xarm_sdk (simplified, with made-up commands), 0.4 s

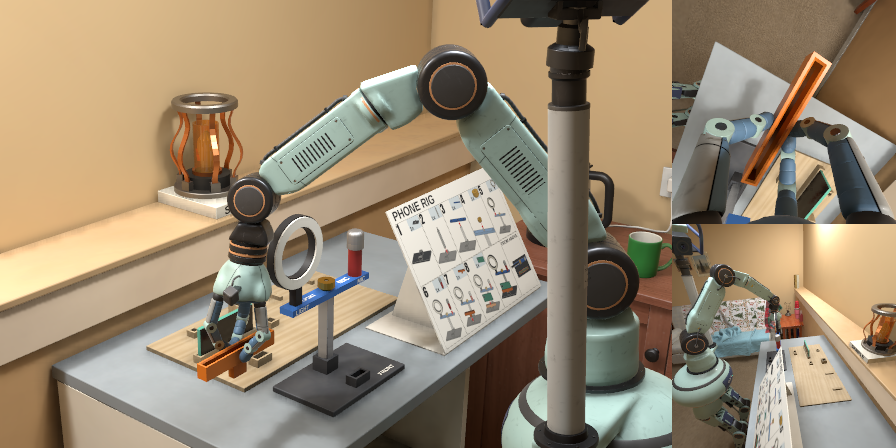R 429 345 1015, 1 20 -98, 100 -1 1, 12, tips 0 -21 145, 5 9 141, -5 9 141. Base. Camera -494 1313 1719, 56 -75 -34, -80 -60 1
arm.set_servo_cartesian([429.3, 345.3, 1014.8, 179.5, -11.6, 89.5])
arm.set_gripper_position(69)
arm.move_thumb(0.0, -20.6, 144.9)
arm.move_index(5.3, 9.0, 141.0)
arm.move_middle(-5.0, 9.1, 140.5)
base.move(0.0, 0.0, 0.0)

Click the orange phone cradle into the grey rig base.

arm.set_servo_cartesian([358.7, 290.2, 999.0, 179.7, -12.0, 89.4])
arm.set_gripper_position(162)
arm.move_thumb(0.0, 15.1, 121.0)
arm.move_index(-22.6, -13.2, 111.6)
arm.move_middle(21.9, -12.1, 112.6)
